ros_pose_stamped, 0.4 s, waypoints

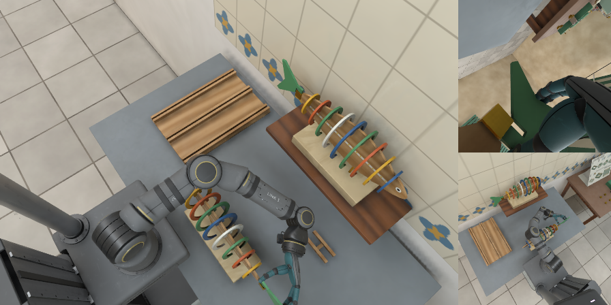R 293 -327 182, -100 0 1, 0 -100 -8, 73, tips 11 -2 104, 17 81 105, 3 86 105. Base. Camera 179 -303 1145, 25 35 -90, 80 -60 -1
pose: {position: {x: 0.2926, y: -0.3275, z: 0.1822}, orientation: {x: -0.702, y: -0.026, z: 0.711, w: 0.029}}
gripper: {position: 0.0733}
thumb: {thumb_x: 0.0111, thumb_y: -0.0024, thumb_z: 0.1043}
index: {index_x: 0.0173, index_y: 0.0809, index_z: 0.1047}
middle: {middle_x: 0.0034, middle_y: 0.0860, middle_z: 0.1049}
base: {forward: 0.0000, left: 0.0000, turn_left: 0.000}

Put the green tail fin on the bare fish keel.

pose: {position: {x: 0.2920, y: -0.3273, z: 0.1796}, orientation: {x: -0.703, y: -0.025, z: 0.711, w: 0.029}}
gripper: {position: 0.0584}
thumb: {thumb_x: 0.0125, thumb_y: 0.0060, thumb_z: 0.1054}
index: {index_x: 0.0176, index_y: 0.0766, index_z: 0.1053}
middle: {middle_x: 0.0034, middle_y: 0.0801, middle_z: 0.1059}
base: {forward: 0.0000, left: 0.0001, turn_left: 0.000}
